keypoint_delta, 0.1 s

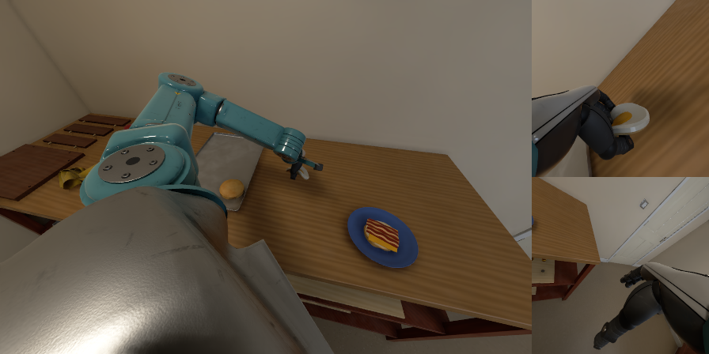R 506 279 -229, 0 100 0, 86 0 52, 96, tips 15 -12 123, 21 106 124, 4 106 125. L 109 461 467, 0 100 0, -33 0 -94, 9, tips 17 -30 106, 17 -65 108, 6 -43 72. Base. Head 59 46. Camera 540, 0 72 70, 100 0 0

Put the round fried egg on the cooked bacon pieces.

R500500500500500500500500500 L546500465500500502500500493t500500500i500501499m500500500 B500500500 E499500
